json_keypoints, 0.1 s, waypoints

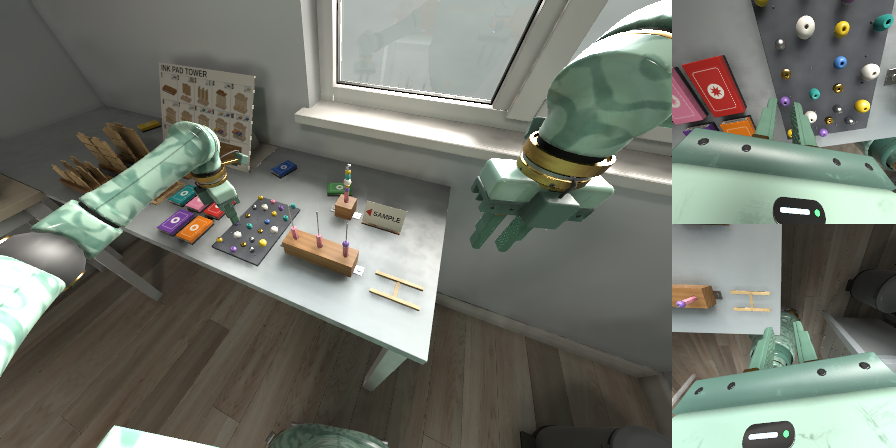R 440 -188 212, 0 1 -100, 0 -100 -1, 26. L 580 346 42, 1 0 -100, -64 -77 0, 21. Base. Camera 205 11 476, 66 9 -74, 14 -99 0
{"right": {"points": [439.9, -188.3, 332.2, 439.6, -164.4, 212.3, 439.6, -210.9, 212.0]}, "left": {"points": [578.4, 346.9, 162.4, 566.6, 330.8, 42.4, 592.7, 362.0, 42.5]}, "base": [0.0, 0.0, 0.000]}

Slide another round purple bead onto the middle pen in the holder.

{"right": {"points": [440.4, -188.1, 332.7, 439.9, -164.4, 212.8, 439.9, -210.9, 212.6]}, "left": {"points": [578.2, 346.1, 162.8, 566.8, 330.1, 42.6, 592.6, 361.6, 42.9]}, "base": [0.0, 0.1, -0.001]}
